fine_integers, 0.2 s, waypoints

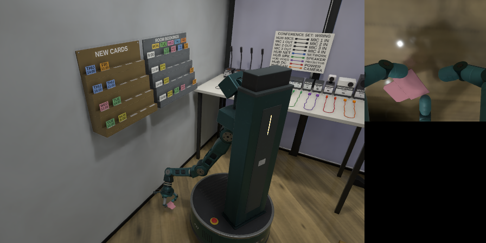R 332 305 67, 0 0 -100, 70 -72 0, 50, tips 0 -36 140, 25 15 137, -30 17 139. Base. Camera -759 770 1367, 78 -42 -46, -48 -88 -1
33166,30522,6707,-29111,-11783,14,5004,0,-3585,14049,2549,1472,13729,-3003,1734,13930,0,0,0

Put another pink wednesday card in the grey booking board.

33169,30524,6738,-29110,-11785,8,3530,0,-3166,13947,2602,1460,13788,-2492,1577,13729,14,0,-6
